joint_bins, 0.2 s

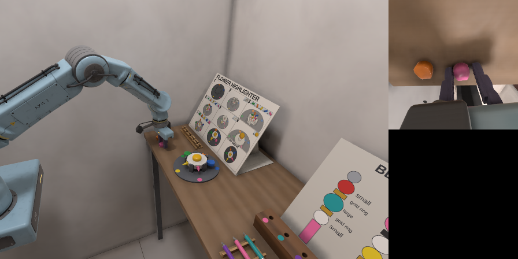R joints -10 57 11 78 -27 54 -1, 655 173 14, 0 0 -100, 20 -98 0, 31. Torso joints 501. Base. Camera 403 -667 596, 38 77 -51, 90 -43 3

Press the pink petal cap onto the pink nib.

128 128 128 128 128 128 127 65 128 128 128 128
